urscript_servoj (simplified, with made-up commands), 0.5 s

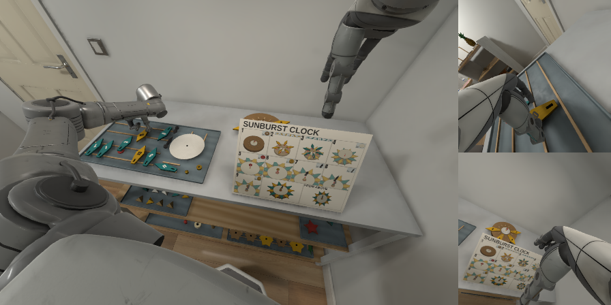R joints 117 48 -65 112 -89 98 -90, 449 2 1325, 0 0 -100, 100 0 0, 104, tips 9 -10 133, 25 112 135, 7 113 135, -11 113 131. L joints 37 75 -59 76 56 -89 120, 519 733 887, -12 -3 -99, 31 -95 0, 23, tips 15 -23 122, 17 -78 124, 7 -47 80, -11 -44 71. Torso joints 783. Base. Head 26 49. Camera 125 37 1478, 59 29 -76, 44 -90 0
right: servoj([2.0453, 0.8378, -1.1336, 1.9505, -1.5598, 1.7095, -1.5763])
right: rq_move(0)
right: set_thumb([0.009, -0.010, 0.133])
right: set_index([0.025, 0.112, 0.135])
right: set_middle([0.007, 0.113, 0.135])
right: set_ring([-0.011, 0.113, 0.131])
left: servoj([0.6532, 1.3057, -1.0311, 1.3186, 0.9783, -1.5560, 2.0960])
left: rq_move(198)
left: set_thumb([0.015, -0.023, 0.122])
left: set_index([0.017, -0.078, 0.124])
left: set_middle([0.007, -0.047, 0.080])
left: set_ring([-0.011, -0.044, 0.071])
set_torso([0.783])
set_base([0.000, 0.000, 0.0000])
set_head([0.4537, 0.8568])

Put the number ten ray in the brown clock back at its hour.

left: servoj([0.6456, 1.2585, -1.0432, 1.2572, 0.9582, -1.5334, 2.0971])
left: rq_move(197)
set_base([0.000, 0.000, 0.0001])
